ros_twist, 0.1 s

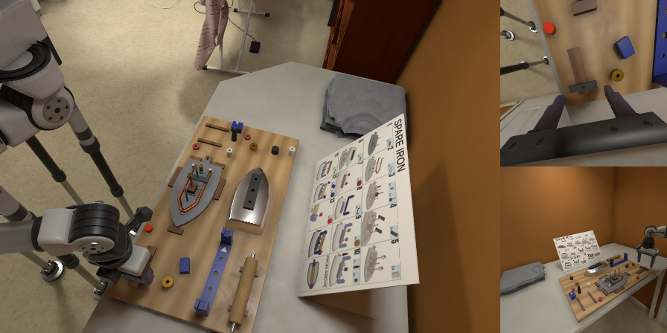R 531 -234 75, 1 0 -100, 100 0 1, 74. Base. Camera 786 -374 752, -10 59 -80, 96 27 7

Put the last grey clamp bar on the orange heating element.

twist: {linear: {x: 0.003, y: 0.005, z: -0.110}, angular: {x: 0.00, y: 0.00, z: 0.00}}
gripper: {position: 0.074}
cmd_vel: {linear: {x: 0.000, y: 0.000}, angular: {z: 0.00}}
